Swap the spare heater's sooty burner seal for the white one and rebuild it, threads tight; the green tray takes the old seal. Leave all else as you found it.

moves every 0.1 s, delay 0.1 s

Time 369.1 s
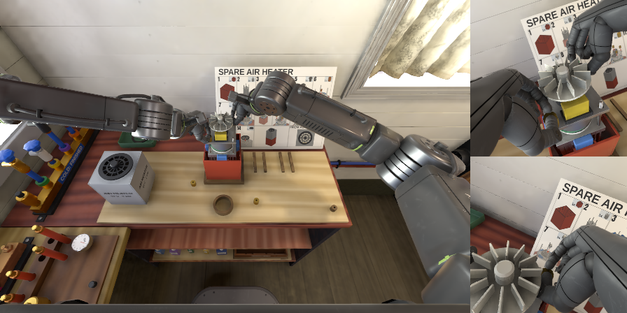C553 R498603363457590495491501600000t514530591i515549593m505536562r492534555l482533550e583577302 L482603346543590504511499401000t514470591i515451593m505464562r492467555l482467550e401534295 E500553

R501495500500430502500t501500500i500500499 L502496495501432500500t501500500i500500499e567484534
R500500501501441504500 L503503496502443500500e569478529
R499508501 L501511498502465501500i500500499e553487520
R499512499502499502500 L499513499502499501500e513493504
R500510497501533500500 L498510499500531501500e468509489
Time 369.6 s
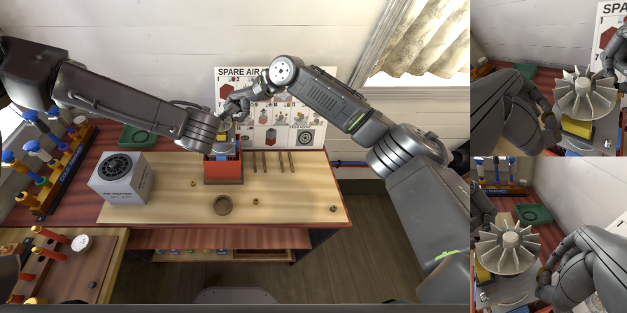C553 R498604363470590467427501568000t515530590i515549591m505536562r492534555l482533550e576574305 L482604346531590532573499431000t514470590i515451592m505464562r492467555l482467550e419530305 E500553

R500510496500557498500e527508486 L497509500500555501500t500500501e440523476
R499510496500568499500 L497509502499566501500e433525469
R498504497501561501500t498499502i500500502 L497504502500559500500e448518471
R498496498502540503500 L498496502501539500500t497501502
R498492499501507502500i500499503 L499492501501507499500i499500503
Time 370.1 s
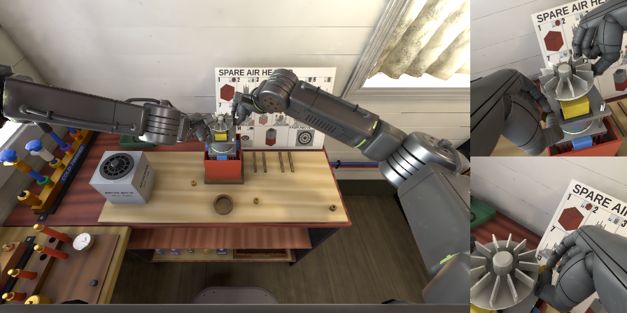C552 R499604364458591495490501600000t515531589i516549590m505536562r492534555l482533550e583576304 L482604347543590505512499401000t517470589i516451590m505464562r492467555l482467550e403534299 E500553

R498493500500471501500t498499502 L500492499501473499500t496501502e511503509
R499494500500445500500 L501493497500448500500i500500501e534499524
R500495500501432501500i500500499 L502496495501434500500t500500499e561488534
R500498500501438503500t500499500 L503500496501439500500i500500499e569479531
R500506501501458504500t501500499 L502509497502459501500t501499499e558483522
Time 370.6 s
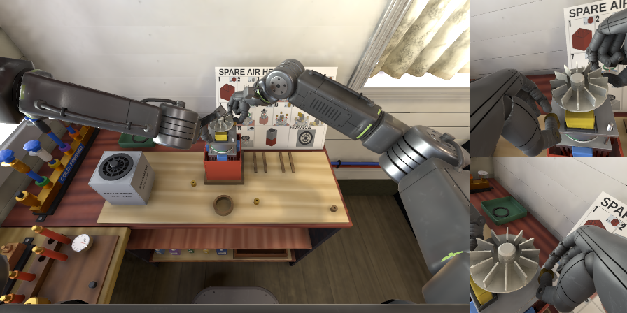C553 R498603363467591474445503584000t513530591i516548592m505536562r492534555l482533550e582573303 L482602346537590523555498417001t513470591i515451593m505464562r492467555l482467550e409533301 E500553

R499512499501489503500 L500513499502489501500e527492509
R499511497501524501500e515512490 L498511499501523501500t501500500e482504493
R499510496501551499500e523517484 L497509500500549501500e445520479
R499510496500567499500e517521485 L497509501499566501500e433524470
R498505497501566501500t499500502i499500502e504519491 L497505502500564500500i500501502e442521469
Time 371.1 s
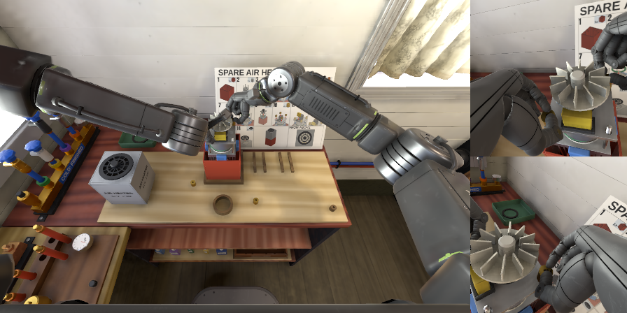C552 R498605364463591479453501588000t515530589i516549590m505536562r492534555l482533550e580575305 L482605347538590522549500413000t516469589i515450590m505464562r492467555l482467550e414531304 E500553

R498497498502547502500t499500503 L498497502501546500500t498501502e462509476
R498492500502516502500i499499503 L499492501501516499500t497501503i499501504
R498493500500478501500t500500503 L500492499501480500500e507504506
R499494500500449500500 L501493497500451500500t497500502i499499502e531500522
R501495500500432501500 L502495495500434500500t500499499i500500499e558489533
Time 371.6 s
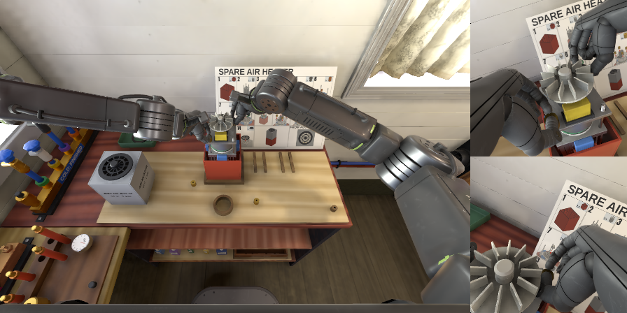C553 R498603363459591491483502599000t514530591i515549593m505536562r492534555l482533550e583578302 L482603346543590507519499402001t514471592i515451593m505464562r492467555l482467550e401534295 E500553

R501497501501434503500i500500499 L503499496501436500500e570478532
R500505501501454504500t500499500 L502508497502456501500e561482524
R499511499501484503500t500500499 L500513499502485501500e532491511
R500511497501521501500t500500499 L498512499501520501500e487502495
R500510496501549499500e526509486 L497510500500547500500e450519480
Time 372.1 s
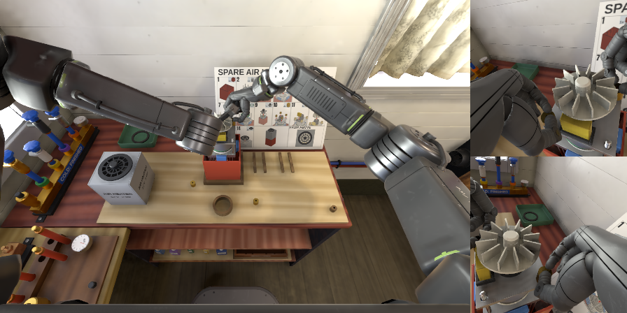C553 R498604363470590468428500570000t516530590i515549591m505536562r492534555l482533550e576575305 L482604346531590532572500430000t515469590i515451591m505464562r492467555l482467550e420529305 E500553

R499510496500565499500 L497509501499563501500e435523471
R498507496501566501500t498499501 L497507501500565500500t499501502e441523469
R498499498501549502500 L498499501501548500500t498501502i499499502e461511476
R498493499502523502500t498498502i500499503 L498493501501522499500i499499503
R498493500500485501500t498498502 L499492500501485500500
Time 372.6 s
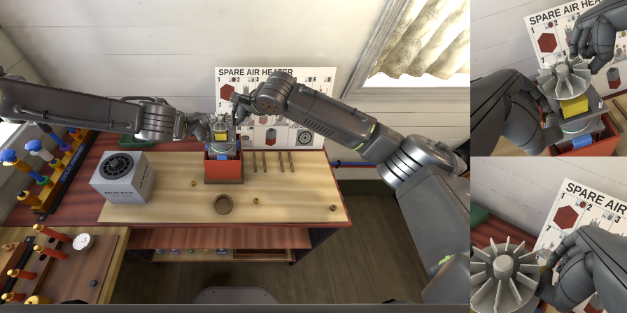C553 R498604364457590497495501600000t515531589i515549591m505536562r492534555l482533550e583577303 L482604347543590503507500400000t516469590i515452590m505464562r492467555l482467550e402534297 E500553

R499493500500454500500t499499502 L500493498500456500500t497501501e526503519
R501494500500434501500t500500501 L502495495500437500500t499500500e554494532
R501496500501431503500i499501501 L503498495501434500500t500500499i500501499e572480534
R500503501501449504500t501501499i500500499 L503506497502451501500e565480526
R499510500502476504500 L501512499502477501500e539488514
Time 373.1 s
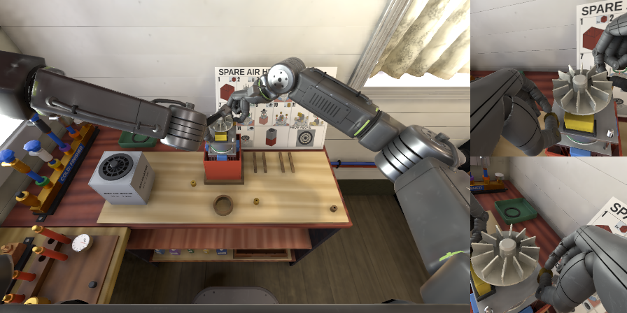C553 R498603363469590471436503577000t514529591i515549593m505536562r492534555l482533550e581574304 L482603346535590527564498423000t514470591i515451592m505464562r492467555l482467550e412532302 E500553

R499512498501514501500i500500499 L498512500501513501500e497499498
R500510496501544499500e525507487 L498509499500542500500e454516483
R500510495500563499500 L497509500499561500500e435523472
R499508496501568500500t499500502 L497508501500567500500t499500502i500500502e437524468
R498501497501553502500 L497500501501552500500e457513474
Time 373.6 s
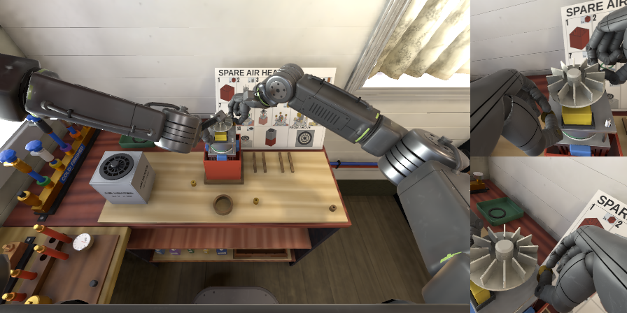C552 R499605364461591484465502594000t515531589i516549590m505536562r492534555l482533550e582575304 L482605347541590516537499407000t516470589i516451590m505464562r492467555l482467550e411532303 E500553

R498493499502529502500i499500503 L498493501501528500500
R498493500500492502500 L499492500501492500500t497501502i499499503
R498494500500459501500t499499502 L500493499501461500500t497501502e521504516
R500494500500438501500 L502494496501441500500t499500500e545497529
R501494500501431502500t500499500 L503496495501434500500i500500499e568484534
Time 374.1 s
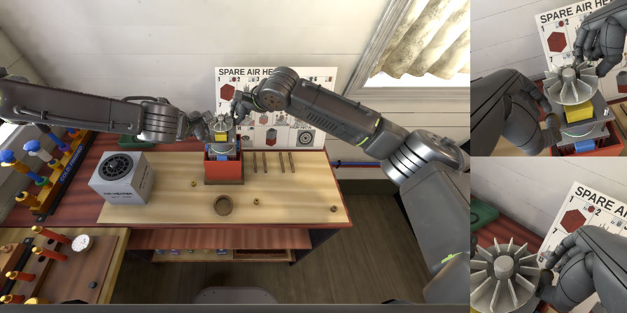C553 R498603362460591486473503596000t514530591i515549592m505536562r492534555l482533550e584575302 L482603346542590511529499404001t514470592i515451593m505464562r492467555l482467550e402535296 E500553

R500494500502445504500 L503497496502447500500t501500499e562478526
R499495500502466504500i500500499 L501498498502468501500
Rt500500499
hold
hold
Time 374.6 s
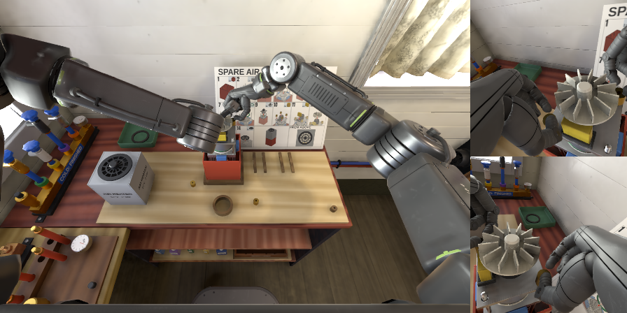C553 R498602362471590467425500566001t514529591i515549592m505536562r492534555l482533550e577572305 L482602346529590533575500434000t515470591i515451592m505464562r492467555l482467550e421529305 E500553

hold
hold
hold
R500508499 L500508499499499500500e506500502
R500515498499504499500 L500514498499503500500e506504503
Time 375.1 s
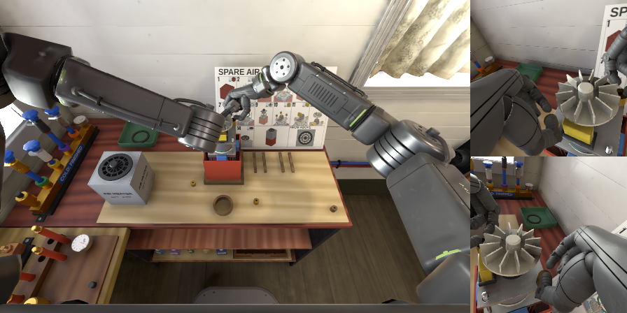C553 R498602362471590467424500565001t514530590i515549592m505536562r492534555l482533550e576572306 L482602346529590533575500434000t515470591i515451592m505464562r492467555l482467550e421529305 E500553

R501516498499524499500e514511491 L499514499499521500500
R501511497499546499500e523515485 L499509500499543500500e452517483
R501510496500563499500e522519484 L499509501499560500500e432529473
R500509496500569500500t500500502i500499502e509520489 L498508502500567500500i500501502
R499502498501555501500e500514495 L499501501501554500500t498501502
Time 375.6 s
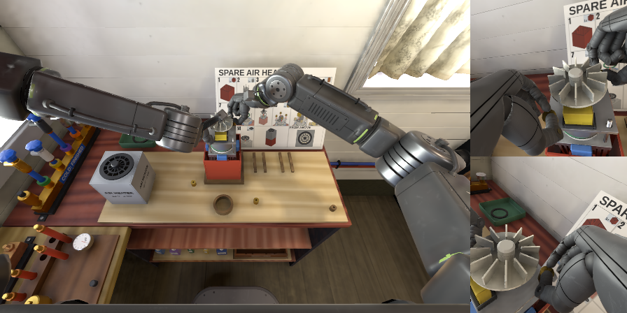C552 R498605364461591483463502593000t515530588i515550590m505536562r492534555l482533550e582576304 L482605347540590516539499408000t516469589i516450590m505464562r492467555l482467550e411532303 E500553

R499494499t500499503i500498503 L499493501t497501502e477503483
R499493500500496501500t499499503 L500491499501496500500t496501502i499501503e493509497
R499494500499462501500t499499503 L501492498500463499500t496501502i499500503e515511514
R500495500500438501500i499499501 L501494496501440499500t499500500i500500501e542503529
R501496501500429502500i499500500 L503497495501431500500t501500500i500500499e569482535
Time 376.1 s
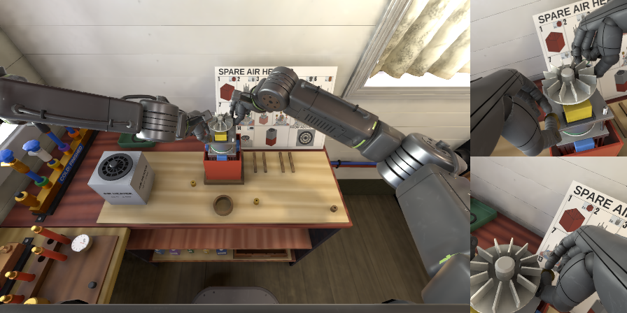C553 R498603362460591487475503597000t514531591i515548592m505536562r492534555l482533550e583577302 L482603346542590510527498404001t513471591i515451593m505464562r492467555l482467550e402535296 E500553

R501501501501443504500 L503504497502445501500t502499499e571474529
R500509501t500499500i500501499 L501512498e553481518
R500512499502503502500 L499513500502503501500e510493502
R500511498501536499500t498499500 L498510499500534500500e465510487
R500511497500559498500e527509486 L497509500499556500500e436526475
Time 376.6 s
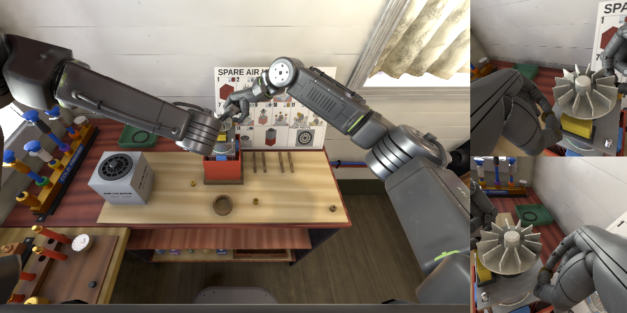C553 R498604363469590470431501573000t516530590i515549591m505536562r492534555l482533550e576575306 L482604347532590531569500428000t516470590i515451591m505464562r492467555l482467550e421529306 E500553

R500510496500569500500t497499501 L497508502499567500500t498501501e434526469
R499504497501559502500t496499502 L497503502500557500500e449520472
R499496499502539502500t496498502 L498495501501537500500t497501502i499500503
R499493500501504501500 L499492500501503500500
R500494501500468501500t497498502i500499502 L500492499501470500500t496501502i499499503
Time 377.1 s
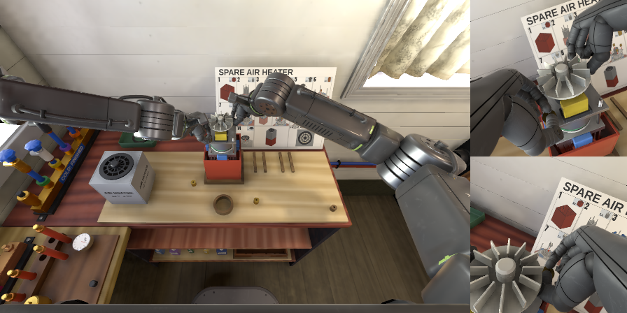C553 R498604363457590498498501600000t514530590i515549591m505536562r492534555l482533550e583577303 L482604346543590502506499400000t515470590i515452591m505464562r492467555l482467550e401535296 E500553

R501495501499443501500 L501494497501445500500t499500501e538500526
R501495501500431502500i500499500 L503496496501433500500t501500499i500500499e563485534
R501499501501440503500t499499501i500500499 L503501496502441501500e572472530
R500507501502460504500 L502509498502461501500e558479521
R499512499502493503500t501500500 L499513499502493501500e523487506
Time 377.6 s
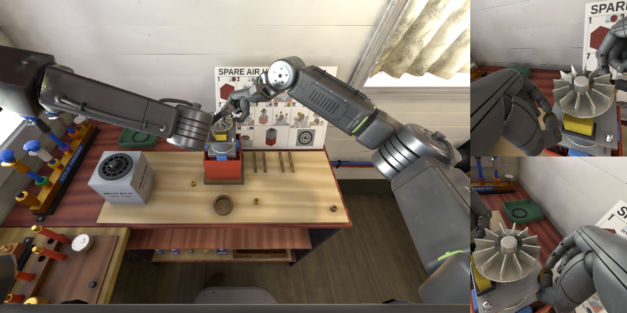C553 R498603363470590469432503574001t513529591i515549592m505536562r492534555l482533550e579573305 L482603346533590529568498427000t514470590i515451592m505464562r492467555l482467550e415532303 E500553

R500512497501527500500t501501500 L498510499501526500500e477503491
R499511496500553499500e525512486 L497509500499551500500t500500501e443520478
R498510496500567499500e517516487 L497508501499565500500e433524470
R498506497501564501500 L497505501500562500500t498500502e445521471
R497498498502545502500i499499502 L498497501501544500500i500500503e465509478
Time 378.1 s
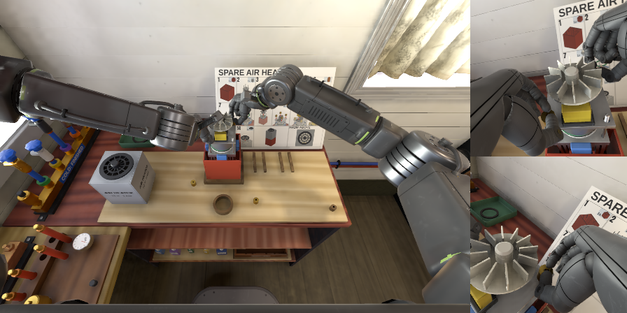C552 R499605364460591487472502596000t515530589i516550590m505536562r492534555l482533550e583576304 L482605347542590512531499405000t516470589i516451590m505464562r492467555l482467550e409532302 E500553

R497493500501515502500i499499503 L498492501501515500500
R498493501500478501500t499499503e501498500 L499492500501479500500i499500503e507503506
R499494501500449500500 L501493498500451500500t497501502e532500522
R501495500500432501500 L503495495501434500500t500501500i500500499e558489533
R501498500501434503500i500500499 L503500495502436501500e572481533
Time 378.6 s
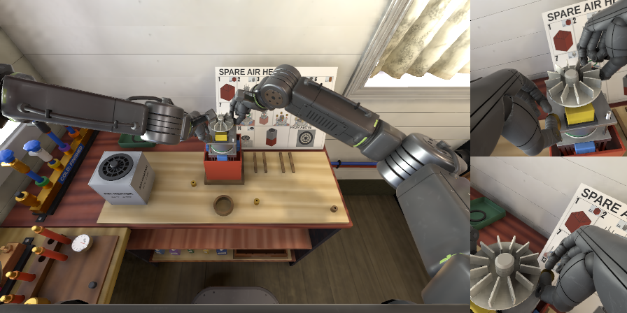C553 R498603362462591483466503594000t514530592i515549593m505536562r492534555l482533550e583576302 L482603346541590514536498407000t513470592i515451593m505464562r492467555l482467550e404534297 E500553

R500505500501454504500 L502508497502456501500t501500499e561481523
R499511499501484503500t500500499 L500513499502485501500
R499512498501521501500 L498511499501520500500e485502494
R499511497501548499500t499500500 L497509500499546500500t500500501e448520481
R499511496500565499500e522511487 L497509501499563500500e434523471
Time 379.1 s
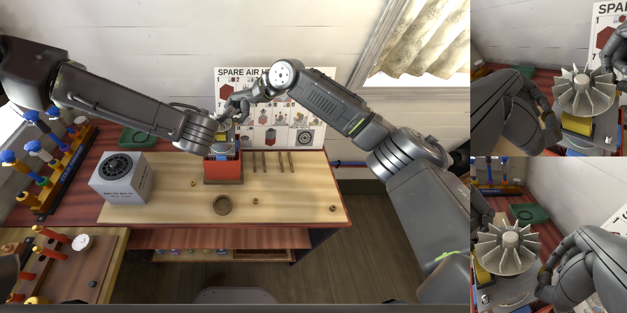C553 R498604363467590472437501578000t516530590i515549591m505536562r492534555l482533550e577576306 L482604347534590528564500424000t516469589i516450590m505464562r492467555l482467550e420529306 E500553

R498508497501566500500 L497506502500565500500i499501502e440522469
R498500498501549502500 L498499502501548500500e461511476
R498493500502523502500t498500502i500500503 L498492501501522500500t497501502i499501503
R498493500500485501500 L499492500501486500500
R499494500500454500500 L501493498501456500500t497501501i499500502e525501519
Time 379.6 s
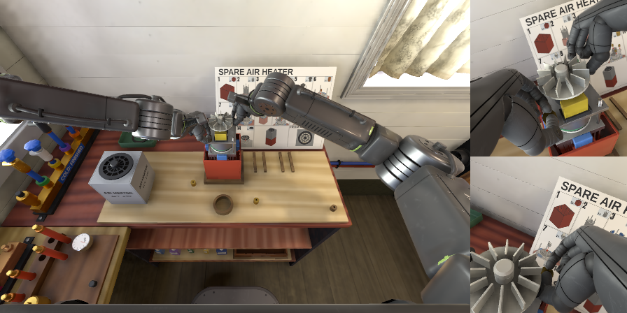C553 R498604363457590498497501600000t514530590i515549592m505536562r492534555l482533550e582578302 L482603346543590502507499400000t515470591i515452592m505464562r492467555l482467550e401534296 E500553

R500495500500434501500t499500501 L502495496501437500500t499500500i500499500e553493532
R501496500501431503500i499500500 L503498495501434500500t501500500i500500499e574480534
R500503500501449504500t501500500 L503506497502451501500e565480526
R499510500502476504500i500500499 L501513498502477501500e540488514
R499512498501514501500t501500499 L498512499501513501500e497500498
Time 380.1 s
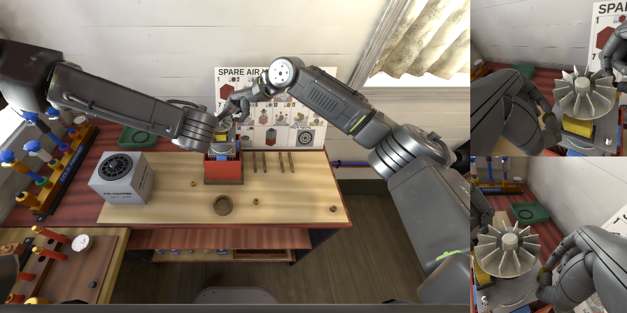C553 R498604362470590468429502570000t514530591i515549592m505536562r492534555l482533550e577574305 L482604346531590531572499430000t514470591i515451592m505464562r492467555l482467550e418530304 E500553

R500511497501544499500e525508487 L497510500499542500500e454516483
R499510496500563498500e524510487 L497509501499561500500e435523473
R499508496501568500500 L497508502499567500500e437524469
R498501497501553502500t498500502i499499502 L498500502501552500500t497501501e456514474
R498494499502529503500i499499503 L498493501501528500500i499500503
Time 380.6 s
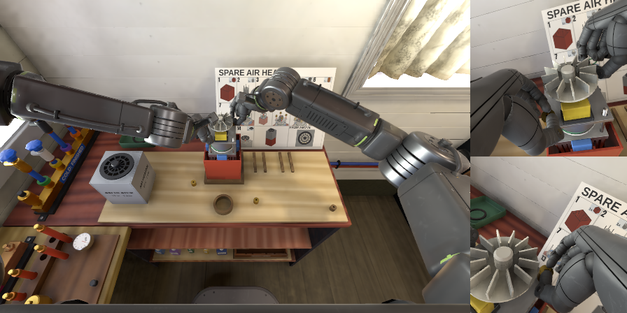C552 R499605364459591491483502598000t515531589i516550590m505536562r492534555l482533550e583576304 L482605347543590507520498402000t517470589i516451590m505464562r492467555l482467550e406533300 E500553

R498493500500492502500t498499503i499499503 L499492500501492500500t496501502
R499494500500459501500 L500492498501461500500i499498503e521502516
R500495500500438500500 L502494496501441500500t499500500i500499500e545495529
R500495500501431502500t500499501 L503497496501433500500t501499499i500500499e569482534
R500501501501445504500 L503504497502447501500e568480528
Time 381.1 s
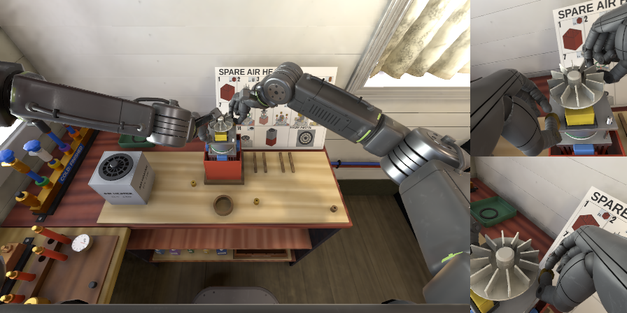C553 R498604362464591478455504589000t514530591i515549593m505536562r492534555l482533550e583574303 L482603346539590518546498411001t513471591i515451593m505464562r492467555l482467550e406534299 E500553

R499509500501468504500t501500500i500500499 L501512498e548488518
R499512498501504502500t501500499 L499513499501504501500e509495502
R500512496501536499500t500501499e521511488 L498510499500535500500e464510487
R499511495500559498500e525514485 L497509500499557500500e438521475
R498510496501569499500 L497508501499567500500t499501502e434525469
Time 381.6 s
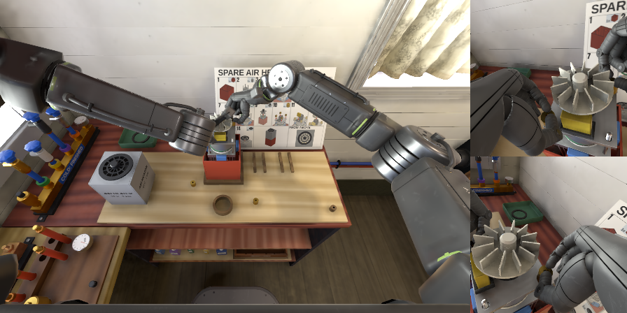C553 R498605364465590474443502582000t515530589i515549590m505536562r492534555l482533550e579574305 L482605347536590525559500419000t516469589i515451590m505464562r492467555l482467550e418529305 E500553

R498504497502559501500t499500502 L497503501500558500500t498501502e450518472
R498495498502538502500 L498495501501537499500i499500503
R498493500501503502500i500499503 L499492500501503499500t497501503i499500504
R498494500500468501500t499500502 L500492499501470500500e514502511
R499494500500443501500 L501494497501446500500t498501501e540498526
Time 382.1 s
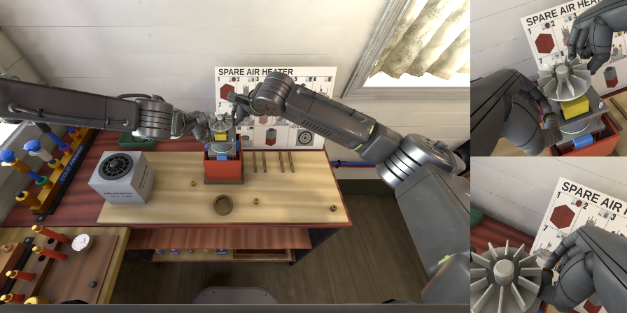C553 R498604363458590496493501600000t514530591i515549592m505536562r492534555l482533550e583577302 L482603346543590503511499401000t514470591i515451593m505464562r492467555l482467550e401534295 E500553

R501495500500431502500t499500501 L502496496501434501500t500500499i500501499e563488534
R500494501501439504500 L503497496502441501500e566479529
R499495501501460504500t501500499i500500499 L501497498502461501500e550482518
R498496499502480503500t501500499 L500498498i500500499
hold
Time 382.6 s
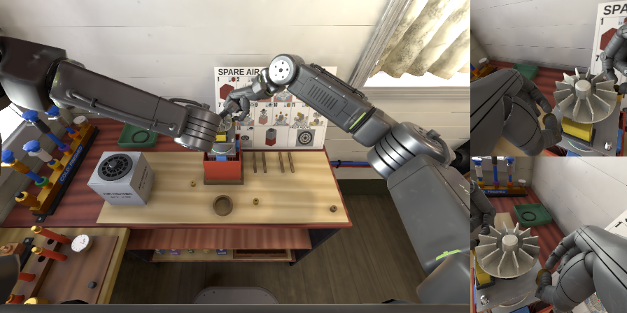C553 R498603362471590467427501568000t514530591i516548592m505536562r492534555l482533550e577573305 L482602346530590532574499432000t514470591i515451592m505464562r492467555l482467550e419530304 E500553

Lt501500500
hold
hold
hold
hold
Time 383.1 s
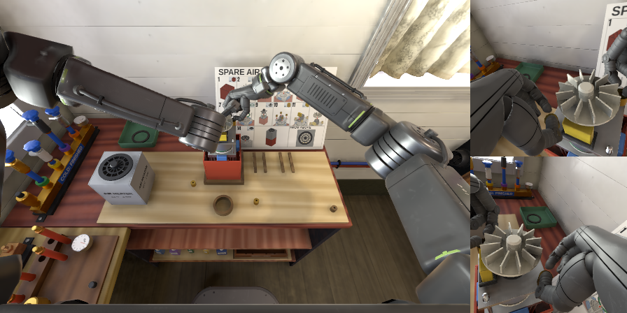C553 R498602362471590467425500566000t515530591i516548592m505536562r492534555l482533550e576573306 L482602346529590533576500435000t515470591i515451592m505464562r492467555l482467550e422529305 E500553

R500508498 L500508499e505500502
R501514498500504500500 L499514499500504500500e503503502
R502515498500523499500 L499514500500523500500
R502511497500545499500e524515485 L499510500500544500500e450517483
R501510497499563499500e521520484 L498509501499562500500e431528472
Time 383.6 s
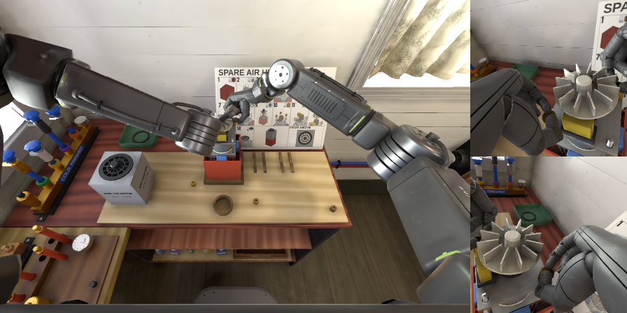C553 R498605363468590471433500574000t516531589i516549591m505536562r492534555l482533550e577574306 L482605347532590530567500426000t516470590i515451590m505464562r492467555l482467550e421529306 E500553

R500508497500570501500i499500502 L498508502499568500500t498500501e434527468
R500501498501556502500t498498502 L498500502501553500500i500500503e453518473
R500494499501531502500t498498503 L499493501502529500500t496500502
R500493500500493501500i499500503 L500491500501493500500
R500494500499460500500t498498502i499500502 L501492498501461500500t496501502i499499503
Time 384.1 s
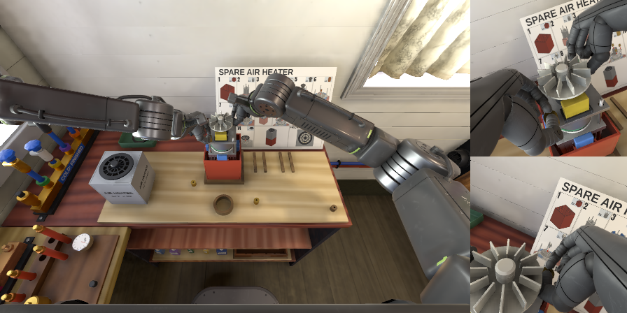C553 R498604363457590499497500600000t515530590i515549592m505536562r492534555l482533550e582579302 L482604346543590502506500400000t515470590i516452592m505464562r492467555l482467550e401535296 E500553

R501495500499437501500 L502495496501439500500t499500500i499500500e542504530
R501496501500429502500i500500499 L503498495501432500500t501500499i500500499e569482535
R501502501501445504500t500499501i500500499 L502504497502447500500t502500499e568477528
R499509501502470504500 L501512498502470501500e545483517
R500512499502507502500t501500500 L498512499502506501500e506495501
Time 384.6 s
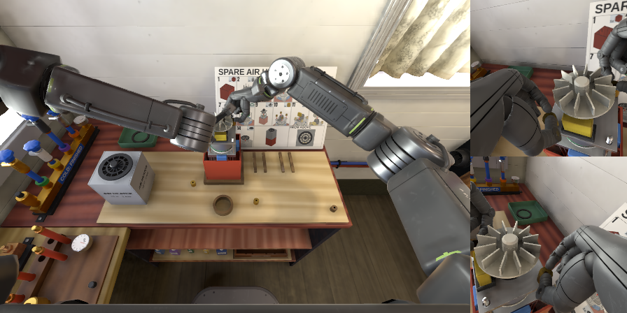C553 R498604362470590468430502571001t514529591i515549592m505536562r492534555l482533550e578575304 L482604346532590530570499429000t514470590i515451592m505464562r492467555l482467550e416532304 E500553

R500511497501539500500t500501500 L498509499500537500500e464507485
R499511496500560499500e525510486 L497509501499558500500e438521473
R498510496500569500500t498500501 L497508501499567500500e437522468
R498503498500557501500 L498502501500555500500t498501502e451516472
R498495500501536502500i500499503 L498494501501534500500t497501503i499500503
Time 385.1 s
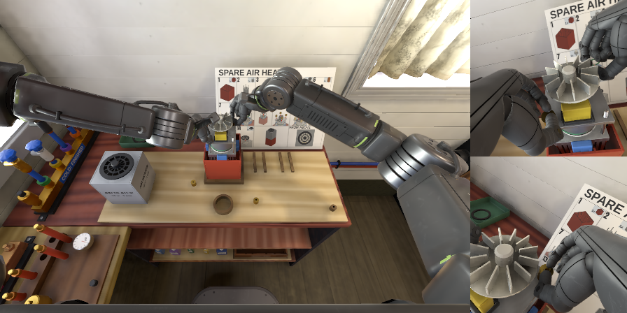C552 R499605364459591490479501598000t516530589i515550590m505536562r492534555l482533550e583577303 L482605347542590509523499403000t517469589i516451590m505464562r492467555l482467550e406534301 E500553

R498493501500500502500 L499491500501499500500t496502503
R499494501500465501500t498500502 L499492499501466500500i499500503
R500495500500440501500 L501494497501443500500i499500500e539507528
R501495500501429502500i499501501 L503497495501432500500t501500499i500500499e567487536
R500500501501441503500 L503503496502443500500t501499499e570476530
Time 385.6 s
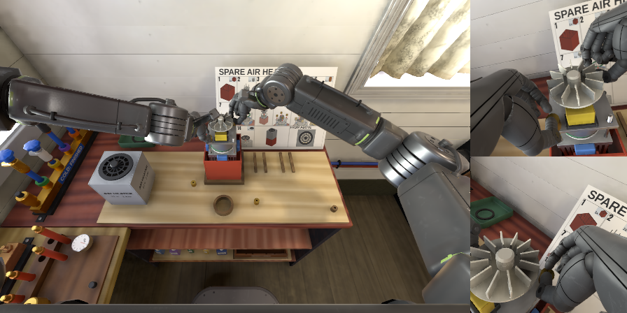C553 R498604362463591480459503591000t514530591i516548592m505536562r492534555l482533550e583576302 L482603346539590517543499410001t513471592i515451593m505464562r492467555l482467550e404536298 E500553

R500508501502464504500t501500500i500500499 L501511498e554483520
R499511499502500502500 L499512499502499501500e515492504
R500511497501533500500 L497510500500531500500e472503488
R499511496500557499500e526508486 L497509501499555500500t500500501e441520474
R499510496500568499500 L497509502499566501500i500501501e436523469
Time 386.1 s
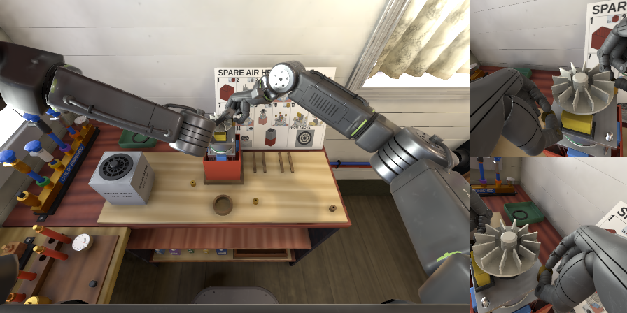C553 R498605364465590475442501582000t516531590i516549591m505536562r492534555l482533550e579575305 L482605347536590526559500420000t516469589i515451590m505464562r492467555l482467550e417531306 E500553

R498505497501560501500 L497504502500559500500i500501502e448519471
R498496499501540502500t498499502 L498496502501539500500t497501502e468508479
R498493500501507502500i499500502 L499492501501507500500i499501503e487506492
R498494501500472501500t498499502i499500502 L500492499501473500500t496501502i499500503e510505509
R499494500500446501500 L501493497501448500500i499500501e535505525
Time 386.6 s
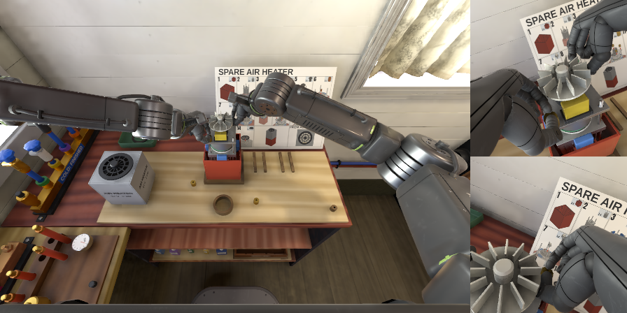C553 R498604363457590496494501600000t514530590i515549592m505536562r492534555l482533550e583577302 L482604346543590503509499400000t514470591i515452592m505464562r492467555l482467550e400535295 E500553

R501495500500432501500t500499501i500499500 L503496495501434500500t500500499i500500499e559493535
R501498500501437503500i500500499 L503501496501439500500e571477532
R500506501501457504500 L502509498502459501500t501500499e558481523
R499512499502488503500t501500499 L499513499502489501500t501500500e526489508
R499511497501524501500e515511491 L498511499501523501500e484499493
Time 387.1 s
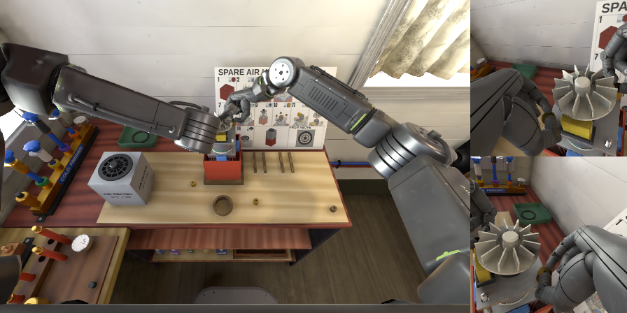C553 R498604362470590467427501569001t515529591i515549591m505536562r492534555l482533550e577573305 L482604346530590531573500431000t514470590i515452591m505464562r492467555l482467550e418532305 E500553

R499511496500551499500t499501500e523518484 L497509500499549500500e448516478
R499510496500568499500e516522485 L497509501499566500500e434521469
R498506497501566501500i500499502 L497505502500564500500e443520469
R498497498502547502500t498500502 L498497501501545500500t498501502e462511476
R498492500501516502500t498500503i499499504 L499492500501515500500t497501502i499499503
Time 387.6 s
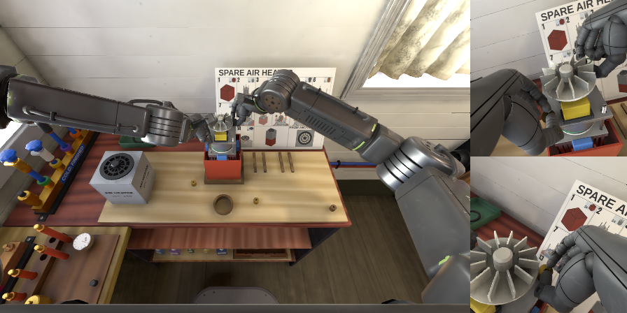C552 R499605364458591494487501599000t515530589i516550590m505536562r492534555l482533550e583578303 L482605347543590506515499401000t517469589i516452590m505464562r492467555l482467550e404534299 E500553

R498493500500479501500 L500492499501480500500t496501502i499499503
R499494500500450500500 L500493498501452500500e529504522
R500495500500432501500 L502495496501435500500t499500500i500500499e554497534
R501498501501434503500 L503500496501436500500t501500499e571476533
R500505501502454504500t501500500 L502508497502455500500e561479524
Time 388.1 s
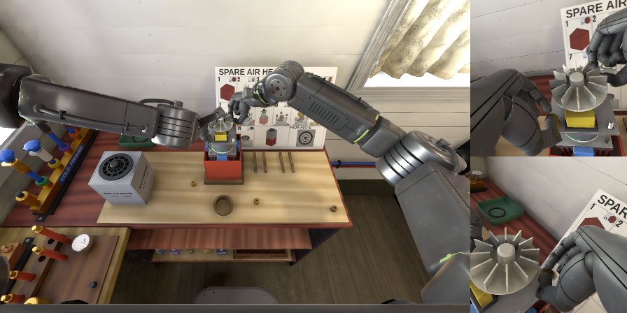C553 R498604362466591475448504585000t514530592i515549593m505536562r492534555l482533550e582576303 L482603346537590522553499415000t513470591i515451592m505464562r492467555l482467550e407536300 E500553

R499511499502484503500t501500499i500500499 L500513499502484501500e532487511
R500512497501520501500i500500499 L498511499501519501500
R500511496500548499500 L498509500500547501500e451514480
R500511495499565499500e521511487 L498508501499563500500t499500502e435522470
R499508496500567500500i500500501 L497506501499565500500i500501502e440521468
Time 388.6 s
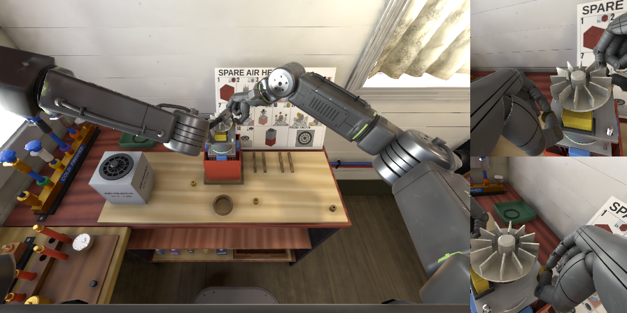C552 R498605364463590478451501587000t516530589i515549590m505536562r492534555l482533550e580576305 L482605347538590522551500414000t516470589i515451590m505464562r492467555l482467550e415531305 E500553

R498500497501549502500 L498499501501548500500i500501503e459512475
R498493499502523502500t498499502i499500502 L498492501501522500500t497501503
R498493500500485501500 L500492500501486500500t496501502i499501503
R499494500500454500500i499500502 L501493498501456500500i499500502
R500495500500434501500t500500501 L502495496501437500500t499500500i500500499e547502532
